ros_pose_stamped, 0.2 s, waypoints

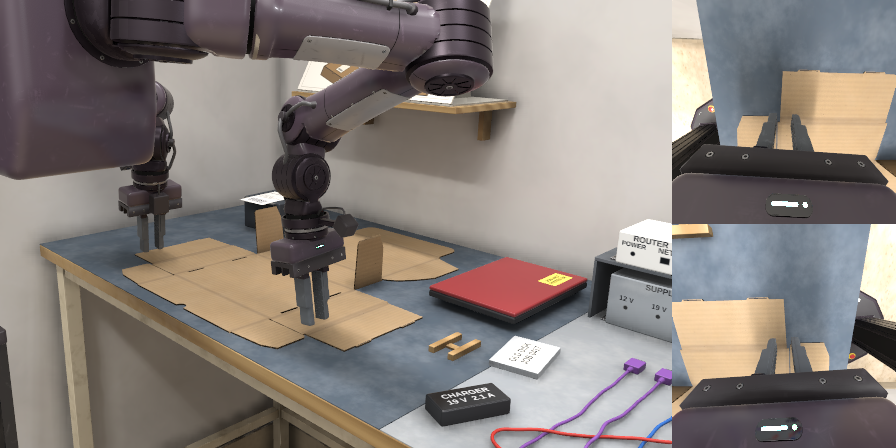R 355 -157 840, 2 -12 -99, -100 -1 -2, 20. L 380 319 841, 4 11 -99, 99 -11 2, 20. Base. Camera -324 -821 1239, 71 65 -26, 68 -73 2
right_pose: {position: {x: 0.3552, y: -0.1567, z: 0.8402}, orientation: {x: 0.710, y: -0.702, z: 0.050, w: 0.033}}
right_gripper: {position: 0.0205}
left_pose: {position: {x: 0.3798, y: 0.3189, z: 0.8406}, orientation: {x: -0.743, y: -0.667, z: -0.052, w: 0.031}}
left_gripper: {position: 0.0203}
base: {forward: 0.0000, left: 0.0000, turn_left: 0.000}

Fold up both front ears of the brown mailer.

right_pose: {position: {x: 0.3209, y: -0.1667, z: 0.8342}, orientation: {x: 0.713, y: -0.698, z: 0.047, w: 0.047}}
left_pose: {position: {x: 0.3450, y: 0.3330, z: 0.8326}, orientation: {x: -0.745, y: -0.663, z: -0.050, w: 0.046}}
base: {forward: 0.0004, left: -0.0001, turn_left: 0.000}
